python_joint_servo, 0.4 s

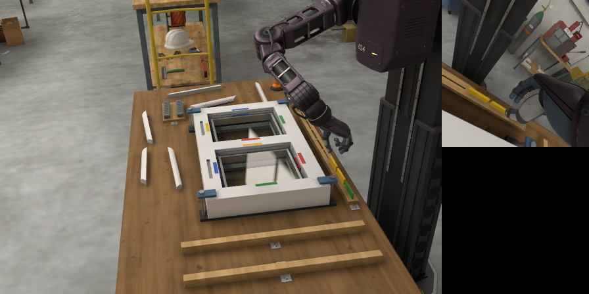R joints 76 3 -102 90 113 -67 -80, 301 127 956, 0 0 -100, -93 36 0, 19, tips 13 24 104, 20 55 105, 5 55 105, -8 34 55, -18 33 50. Torso joints 768. Base. Camera 993 1082 1675, -29 -80 -52, -93 37 -5
arm.servo_j([1.329, 0.048, -1.787, 1.575, 1.973, -1.170, -1.395])
arm.gripper.move(0.019)
arm.move_thumb(0.013, 0.024, 0.104)
arm.move_index(0.020, 0.055, 0.105)
arm.move_middle(0.005, 0.055, 0.105)
arm.move_ring(-0.008, 0.034, 0.055)
arm.move_little(-0.018, 0.033, 0.050)
torso.move(0.768)
base.move(0.000, 0.000, 0.000)

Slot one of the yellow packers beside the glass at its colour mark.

arm.servo_j([1.141, -0.062, -1.754, 1.385, 1.830, -1.275, -1.534])
arm.move_middle(0.005, 0.056, 0.105)
arm.move_ring(-0.008, 0.034, 0.056)
